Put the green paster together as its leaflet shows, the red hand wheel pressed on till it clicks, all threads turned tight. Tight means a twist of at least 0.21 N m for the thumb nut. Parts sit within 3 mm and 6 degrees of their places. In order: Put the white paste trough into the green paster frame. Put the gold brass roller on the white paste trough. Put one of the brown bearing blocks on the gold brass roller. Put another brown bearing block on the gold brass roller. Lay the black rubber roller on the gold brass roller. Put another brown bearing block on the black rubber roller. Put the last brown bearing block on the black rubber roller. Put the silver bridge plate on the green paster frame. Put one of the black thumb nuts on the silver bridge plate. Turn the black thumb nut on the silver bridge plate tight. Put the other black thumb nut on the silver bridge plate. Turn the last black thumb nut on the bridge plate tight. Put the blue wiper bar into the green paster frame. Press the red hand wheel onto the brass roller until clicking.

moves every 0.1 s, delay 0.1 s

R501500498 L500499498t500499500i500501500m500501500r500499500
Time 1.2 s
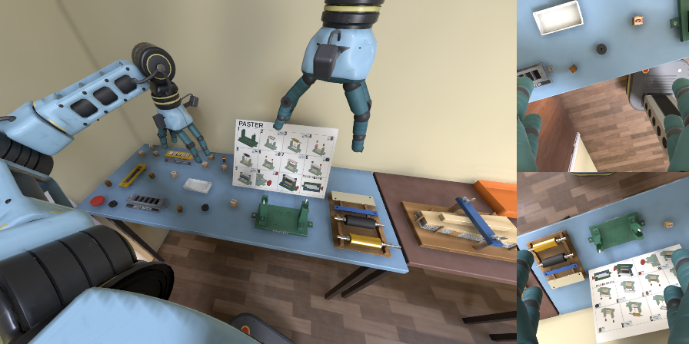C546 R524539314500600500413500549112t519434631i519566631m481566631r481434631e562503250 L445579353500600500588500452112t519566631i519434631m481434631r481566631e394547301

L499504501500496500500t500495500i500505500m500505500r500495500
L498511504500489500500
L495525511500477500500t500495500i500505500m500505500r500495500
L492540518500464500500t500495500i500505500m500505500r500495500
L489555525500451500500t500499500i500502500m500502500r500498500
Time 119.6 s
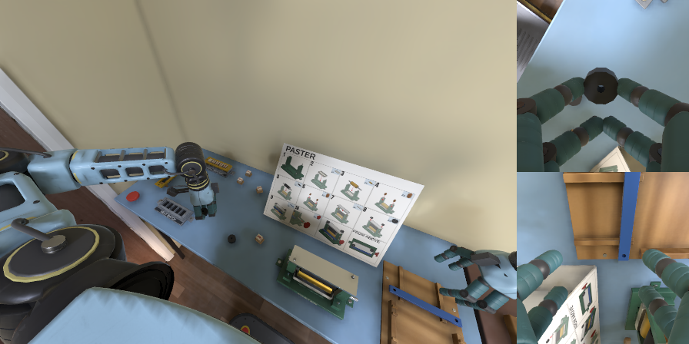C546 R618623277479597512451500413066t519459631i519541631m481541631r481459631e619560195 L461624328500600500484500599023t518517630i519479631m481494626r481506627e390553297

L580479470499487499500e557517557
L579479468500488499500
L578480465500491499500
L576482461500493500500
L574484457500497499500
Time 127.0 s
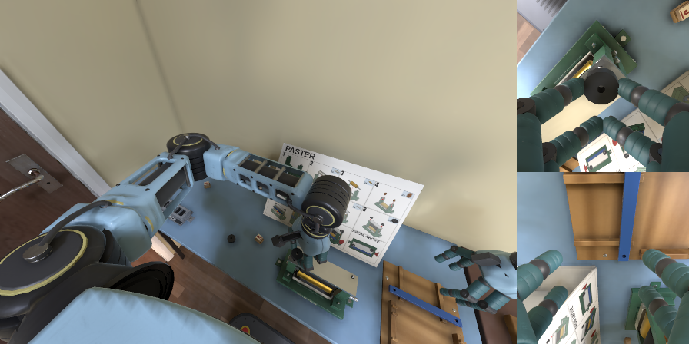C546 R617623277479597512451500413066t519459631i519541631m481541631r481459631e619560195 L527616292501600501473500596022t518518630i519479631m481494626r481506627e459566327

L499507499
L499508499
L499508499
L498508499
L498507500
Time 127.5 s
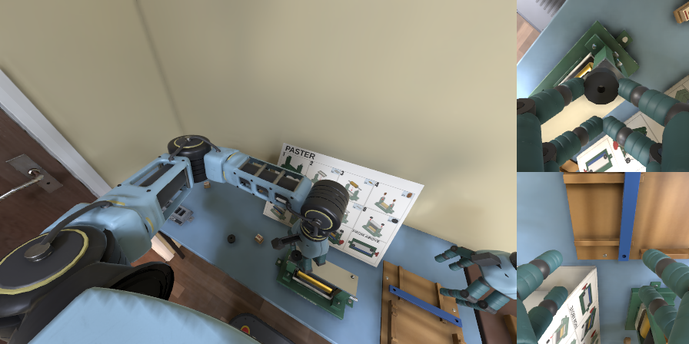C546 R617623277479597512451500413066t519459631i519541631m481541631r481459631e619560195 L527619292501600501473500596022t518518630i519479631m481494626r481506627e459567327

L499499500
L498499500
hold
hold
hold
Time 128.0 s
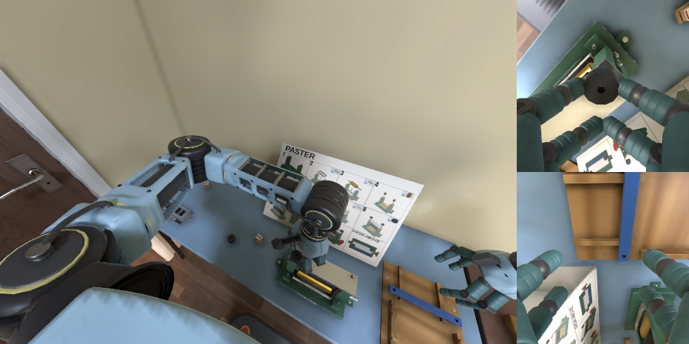C546 R617623277479597512451500413066t519459631i519541631m481541631r481459631e619560195 L527619292501600500473500596022t518518630i519479631m481494626r481506627e459567327

hold
L498494500
L498489500
L498488500
hold
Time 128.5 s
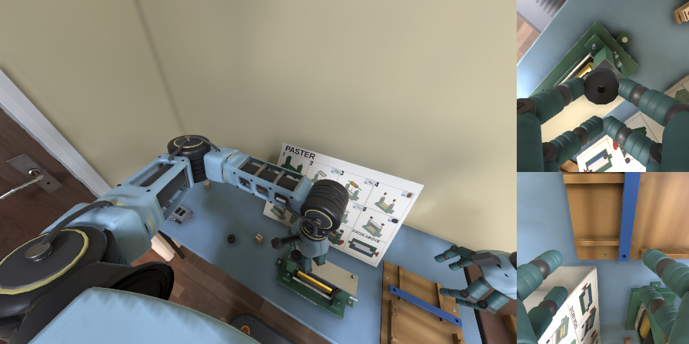C546 R617623277479597512451500413066t519459631i519541631m481541631r481459631e619560195 L527618292501600501473500596022t518518630i519479631m481494626r481506627e459567327

hold
hold
hold
L498504499
L498508499
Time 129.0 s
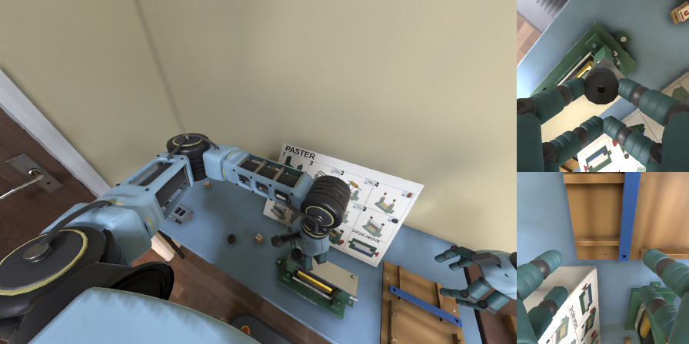C546 R617623277479597512451500413066t519459631i519541631m481541631r481459631e619560195 L527616292501600501473500596022t518518630i519479631m481494626r481506627e459566327

L498509499
hold
hold
hold
hold
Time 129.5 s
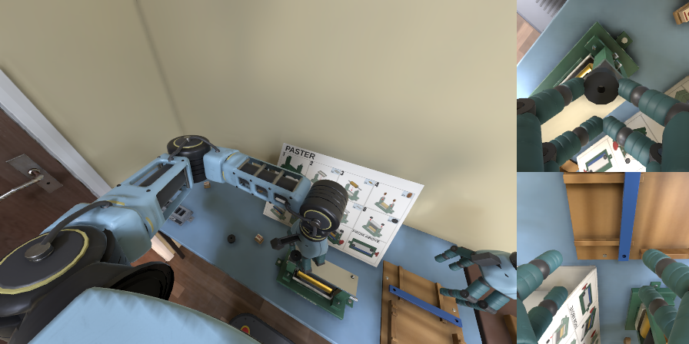C546 R617623277479597512451500413066t519459631i519541631m481541631r481459631e619560195 L527618292501600501473500596022t518518630i519479631m481494626r481506627e459567327

hold
L498502500
L498504500
L498506499
L499507499
L499507499
L499506500
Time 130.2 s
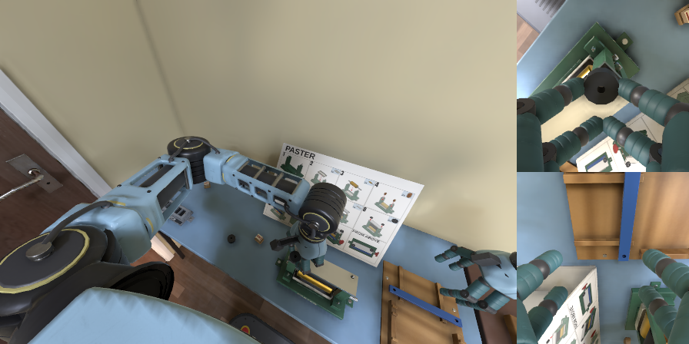C546 R617623277479597512451500413066t519459631i519541631m481541631r481459631e619560195 L527620292501600501473500596022t518518630i519479631m481494626r481506627e459568327

hold
hold
L499499500
hold
hold
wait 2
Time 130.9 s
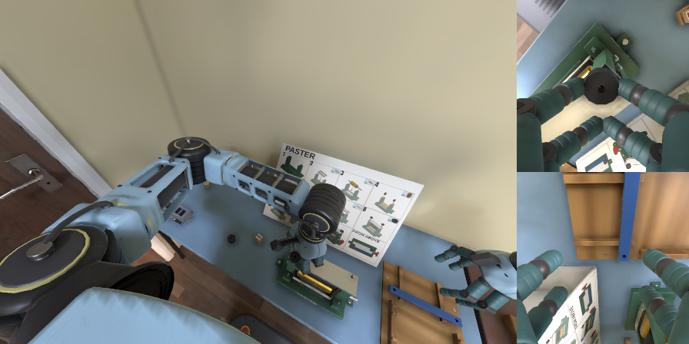C546 R617623277479597512451500413066t519459631i519541631m481541631r481459631e619560195 L527621292501600500473500596022t518518631i519479631m481494626r481506627e459568327

hold
L500500498500509500500t500485495i499523491m500507497r500493497
L500501496500520500500i499525490m500509496r500491496
L500501493500540500500t500484494i499525490
L499501490500557500500i499525490
L498501488500570500500t500485495i499524491m500508496r500492496
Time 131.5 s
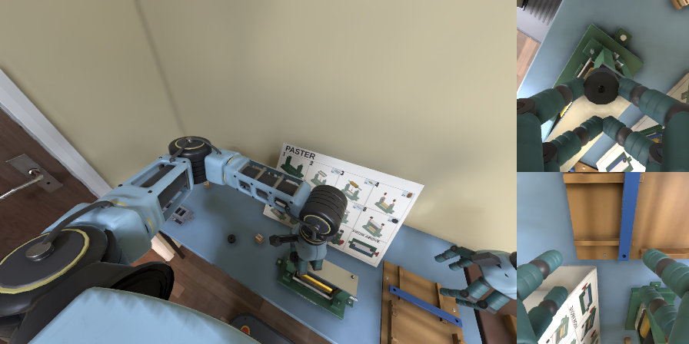C546 R617623277479597512451500413066t519459631i519541631m481541631r481459631e619560195 L527621291501600500498500600022t519518631i519480631m481494627r481506627e459568327

L495500488500576500500
L493500488500578500500i499523492r500493497
L491501490500578500500t500486495i499523492m500507497r500494497
L489501492500578500500i499522492m500506497
L487501494500578500500t500487496i499521493m500505498r500496498
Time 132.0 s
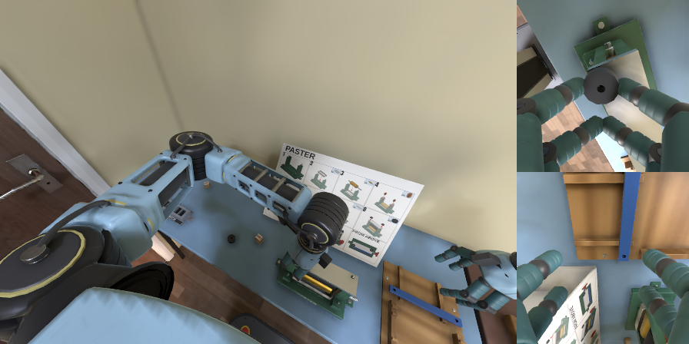C546 R617623277479597512451500413066t519459631i519541631m481541631r481459631e619560195 L526621287501600500579499562023t519518631i519479631m481494627r481506627e461565327

L486501496500578500500t500488496i499520493m500504498
L486501499500578500500t500489496i499519493m500503498r500497498
L486501502499578501500i499518494m500502499r500498499
L487501504500578501500i499518494e489488503
L488501507500578501500i499519493m500504498r500497498
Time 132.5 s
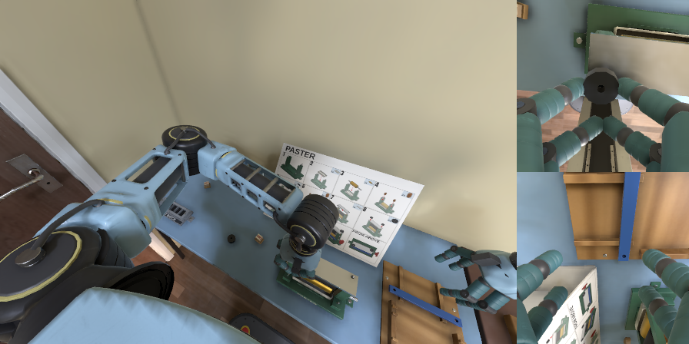C546 R617623277479597512451500413066t519459631i519541631m481541631r481459631e619560195 L521621286500600500587500451023t519518631i519479631m481494627r481507627e458562328

L490501508500578500500t500488496i499520493m500505498r500496498
L492501510499579501500t500488496i499521492r500495498
L495501511499579501500t500487495i499522491m500506497r500494497
L497501512500579501500i499522491
L500501512500578501500t500487496i499522492r500495498
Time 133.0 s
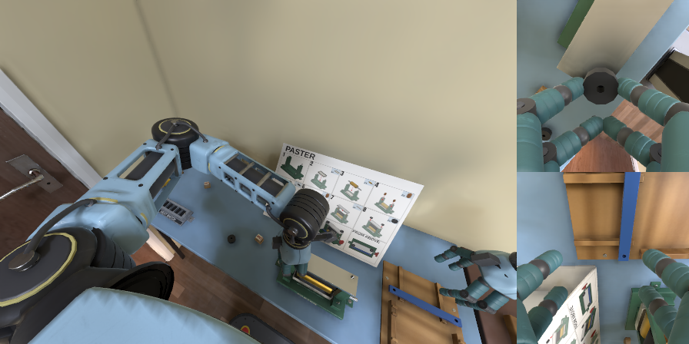C546 R617623277479597512451500413066t519459631i519541631m481541631r481459631e619560195 L518621290500600500498500400023t519517631i519479631m481494627r481506627e454558329

L503500511500578501500i499522492r500494498
L505500510500578501500t500487495i499523491m500506497r500494497
L507501509500578500500
L509501507500578500500t500488496i499521493m500505498r500495498
L510501504500578500500
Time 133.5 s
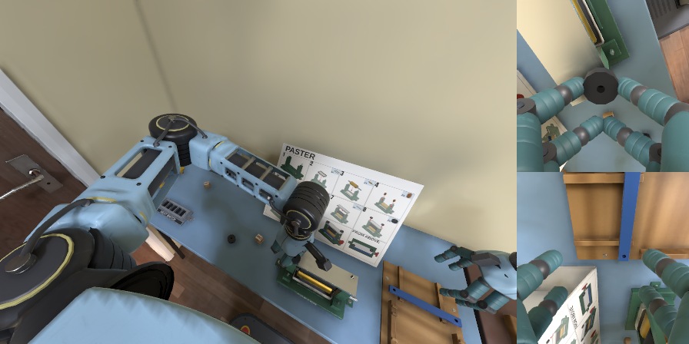C546 R617623277479597512451500413066t519459631i519541631m481541631r481459631e619560195 L520621294500600501411500454023t519517631i519479631m481494627r481506627e453555329

L510500502501575501500e512492500
L508500500501555500500t500489496i500520493m500504498r500496498
Li500519493m500503498r500497498
L501501500500513500500m500503499r500498499
L499501500
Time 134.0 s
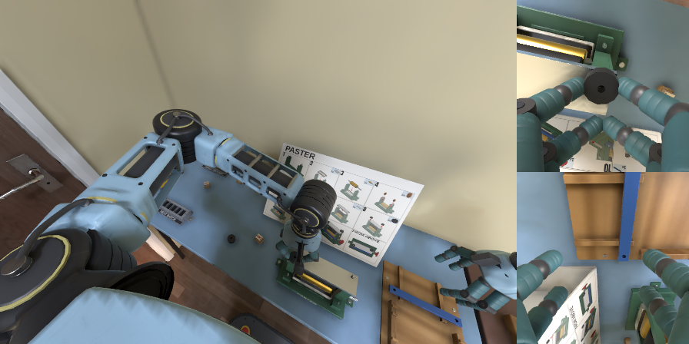C546 R617623277479597512451500413066t519459631i519541631m481541631r481459631e619560195 L524621295501600501405500531023t519518631i519479631m481494627r481507627e456553329

Lt499488496i500520493m500505498r500495498
hold
hold
L497501500500488500500t500494498i500511497m500502499r500498499
L495501501500474500500t501500500i500500499m500499500r500501500
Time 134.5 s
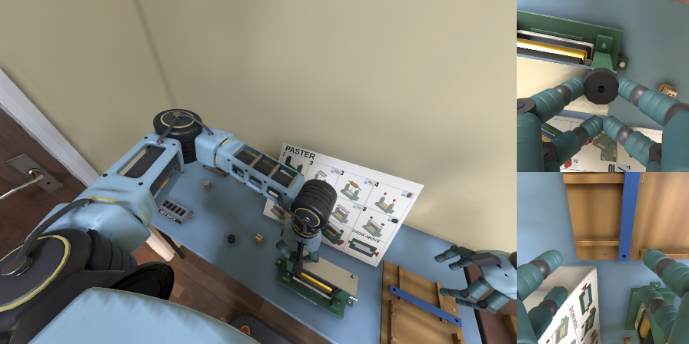C546 R617623277479597512451500413066t519459631i519541631m481541631r481459631e619560195 L524621295500600501406500533023t518518631i519479631m481494627r481507627e456553329

L492501501500455500500t501502500i500498500m500498500r500503500
L489501500500439500500t500504500i500496500m500496500r500504500
L488501497500428500500t500508500i500492500m500487502r500512502
L488500494500424500500t500508500i500492500m500485503r500514503
L489500492500422499500t500504500i500497500m500486503r500513503
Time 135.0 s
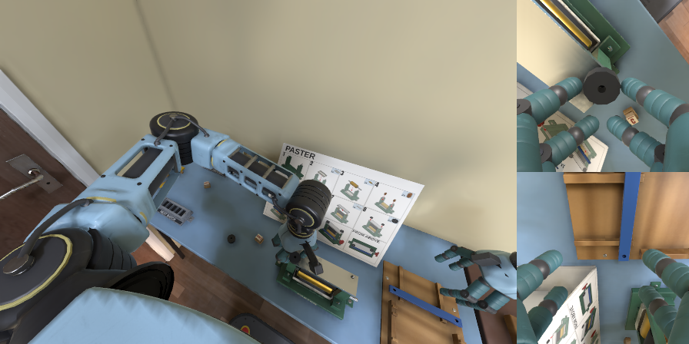C546 R617623277479597512451500413066t519459631i519541631m481541631r481459631e619560195 L521621295500600501407500464035t519524631i519473631m481486628r481514628e454554329

L490499491500422499500i500502500m500491502r500509502
L492500489500422499500i500503500e497505500
L495500488500422500500m500497501r500503501e502503500
L498500487500422500500e507504499
L500500487500421500500e508506499
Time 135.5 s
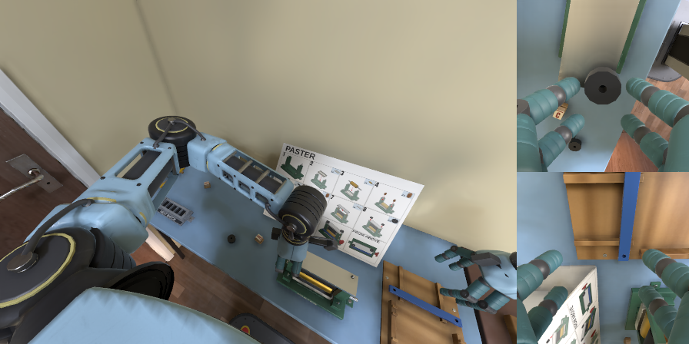C546 R617623277479597512451500413066t519459631i519541631m481541631r481459631e619560195 L518621291500600500487500401038t519527631i519473631m481475631r481525631e452557329

L503499487501421500500m500499500r500501500e510509499
L505499489501421500500e512510498
L507500490501422500500e513509498
L509500492500422499500
L510500495500422499500
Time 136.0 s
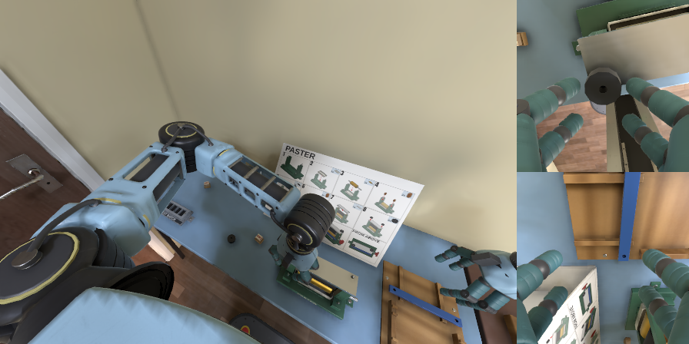C546 R617623277479597512451500413066t519459631i519541631m481541631r481459631e619560195 L520621287499600501581501442038t519527631i519473631m481474631r481526631e456560329

L511500498500422499500
L510500500501422499500
L510500503501422500500
L509500505501422500500
L509500507500421499500
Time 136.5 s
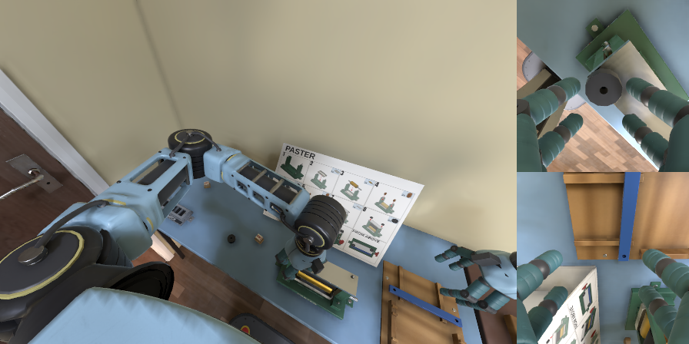C546 R617623277479597512451500413066t519459631i519541631m481541631r481459631e619560195 L524621286500600500590500544038t519527631i519473631m481474631r481526631e460563328

L507499509500421499500
L504499510500421499500
L501499512501422500500
L498500512501422500500
L497500512501422500500
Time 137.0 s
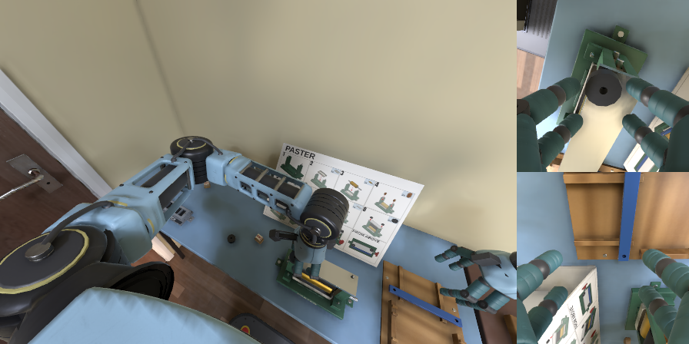C546 R617623277479597512451500413066t519459631i519541631m481541631r481459631e619560195 L527621290500600500514500599038t519527631i519473631m481474631r481526631e460567327

L494500510500426499500e490506500
L495500507500446499500
L496500504500469499500
L498500501500487500500
hold
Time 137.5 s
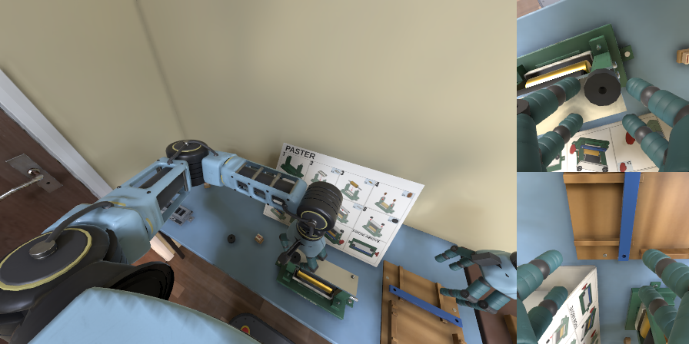C546 R617623277479597512451500413066t519459631i519541631m481541631r481459631e619560195 L526621294500600500432500573038t519527631i519473631m481474631r481526631e457570327

hold
hold
L498499500
L498499499500503500500t500490500i500505500m500505500r500490500
L499499499500507500500
L501499497500522500500t500495500i500505500m500505500r500495500
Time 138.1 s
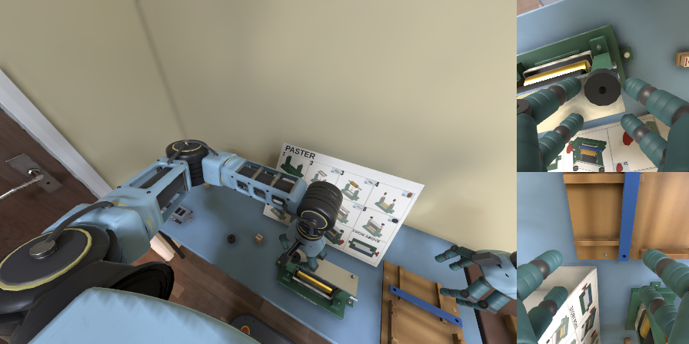C546 R617623277479597512451500413066t519459631i519541631m481541631r481459631e619560195 L526621294500600500431500572035t519525631i519474631m481474631r481525631e457570327

L502499493500544499500i500505500m500505500r500496500
L503499490500562499500i500505500m500505500
L502499488500573500500t500496499i500504499m500504499r500496499
L500499487500578500500t500490497i500512496m500511496r500489496
L497499487500579500500t500484494i500520492m500518492r500481492
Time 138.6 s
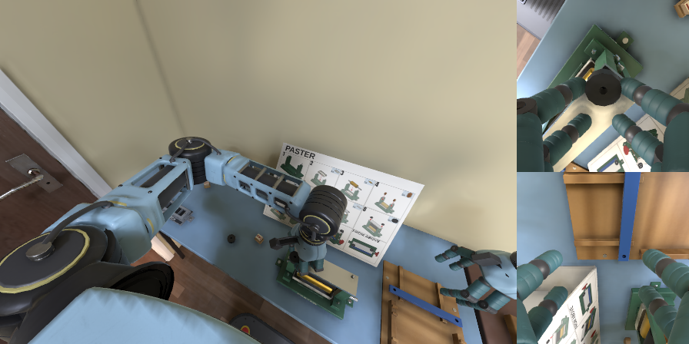C546 R617623277479597512451500413066t519459631i519541631m481541631r481459631e619560195 L527621291500600500493500600025t519520631i519479632m481482631r481516631e459568327

L494499488500580500500t500483493i500522490m500518491r500481491
L491499488500580500500t500483493i500523490m500513494
L489499490500580500500m500509496r500491495
L488499492500580500500t499483494r500491496
L486499495500580501500
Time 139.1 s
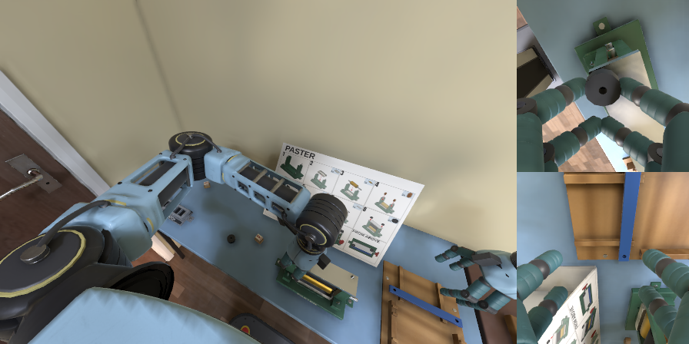C546 R617623277479597512451500413066t519459631i519541631m481541631r481459631e619560195 L525621286501600500586499552023t519519631i519480631m481493626r481505626e460565327

L485499497500580501500e492488503
L485499500500580501500e490488503
L486499503500579500500e488487503
L486499505500579500500
L488499508500580500500
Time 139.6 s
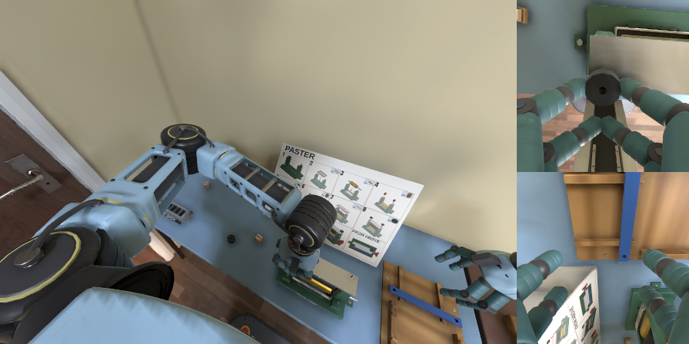C546 R617623277479597512451500413066t519459631i519541631m481541631r481459631e618560194 L520621286500600500590500457023t518519631i519480631m481493627r481504627e457561328

L490499510500580500500
L492499511500580501500
L495499512500580500500
L498499512500580500500
L501499512500580500500
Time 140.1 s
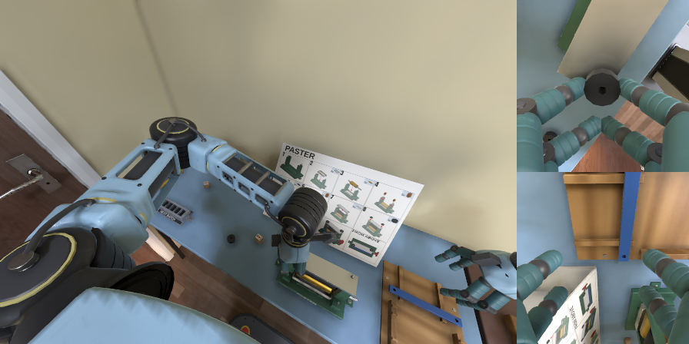C546 R617623277479597512451500413066t519459631i519541631m481541631r481459631e618560195 L518621291500600500491500400022t518518631i519480631m481493627r481504627e452557329

L503499512500579500500
L506499510500579500500t500486495i500523491m500508497r500492496
L508499508500580500500e507492500
L510499506500580500500
L511499503500580500500i500522491m500507496r500493496
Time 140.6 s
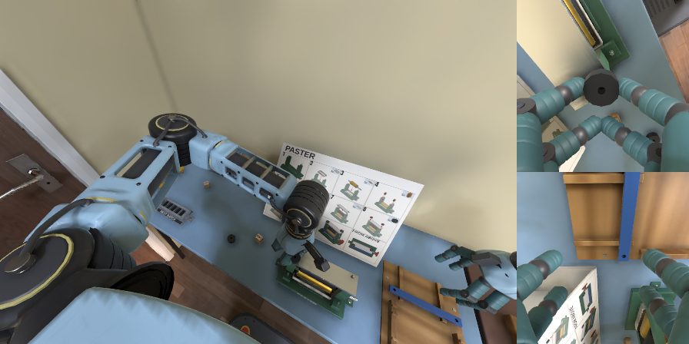C546 R617623277479597512451500413066t519459631i519541631m481541631r481459631e619560195 L520621294500600500412500452023t518518631i519479631m481493627r481505627e453555330

L509499501500567500500t500487496i500521492m500506497r500494497
L506499500500544499500
Li499520492r500495497
L500499500t500488496i499519493m500505498r500495498
Li499518493m500504498r500496498
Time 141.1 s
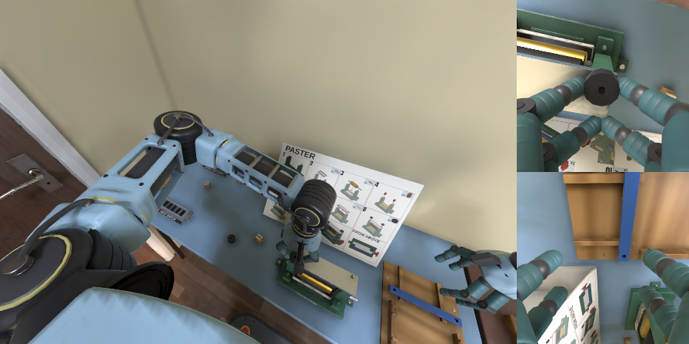C546 R617623277479597512451500413066t519459631i519541631m481541631r481459631e619560195 L524622295500600500405500531023t519518631i519479631m481493627r481505627e456554329

Lt500489496i499517494m500503499r500497499
L499499500501498500500t500492497i500513496m500502499r500498499
L497499501501488500500t500497499i500504499m500501500r500499500
L496499501501475500500t500501500i500499500m500499500r500501500
L493499501500456500500t500503500i500497500m500497500r500503500
L490499499500440500500t500505500i500495500m500495500r500505500
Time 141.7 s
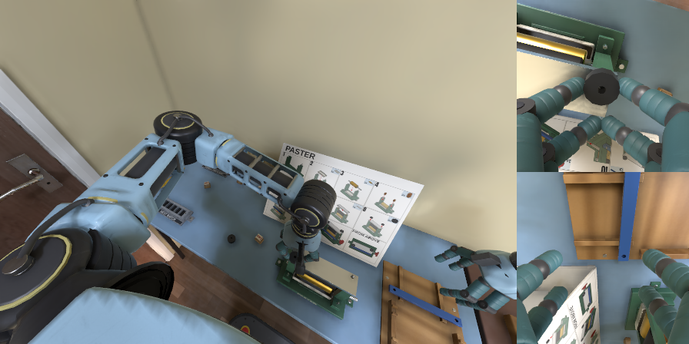C546 R617623277479597512451500413066t519459631i519541631m481541631r481459631e619560195 L523621295500600501402500522025t519519631i519478631m481492627r481506627e456554329

L488499497500429500500t500508500i500492500m500487502r500515502
L487499494500424500500i500496500m500486503r500516503e493502500
L488500493500422500500t500503500i500499500m500488503r500514503
L490500491500422500500
L492500489500422500500t500499500m500496501r500505501
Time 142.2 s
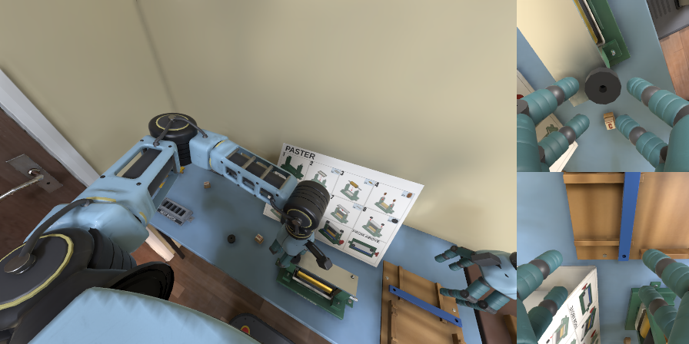C546 R617623277479597512451500413066t519459631i519541631m481541631r481459631e619560195 L520621294500600500423500436040t519528631i519472631m481478630r481521630e453555329

L495500488501422500500
L497500487501422500500
L500499487501422499500m500499500
L503500487501421499500
L505500489500421499500e511506498
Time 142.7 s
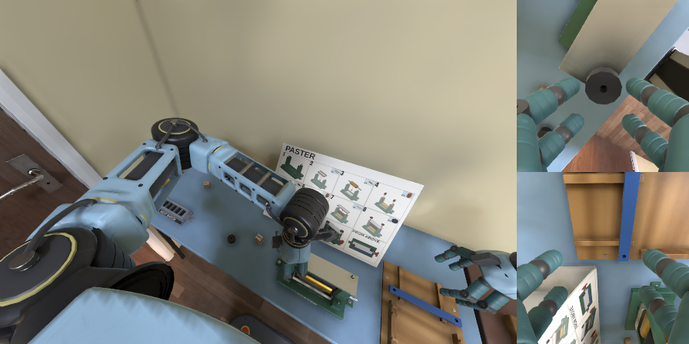C546 R617623277479597512451500413066t519459631i519541631m481541631r481459631e619560195 L518621289499600501520501402038t519527631i519473631m481475631r481526631e454558329

L507500490500421499500
L509499493500422499500
L510499495500422500500
L511499498500422500500
L511500500500422500500
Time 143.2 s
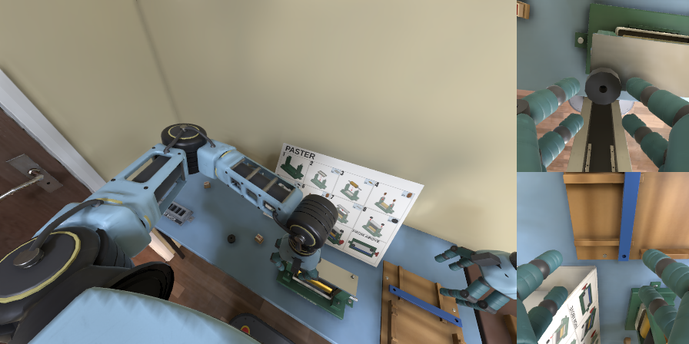C546 R617623277479597512451500413066t519459631i519541631m481541631r481459631e619560195 L521621286500600500596500471038t519527631i519473631m481474631r481526631e458561328

L511500503501422500500
L510500505501422500500
L508500507501422499500
L506500509501422499500
L504500510501422499500
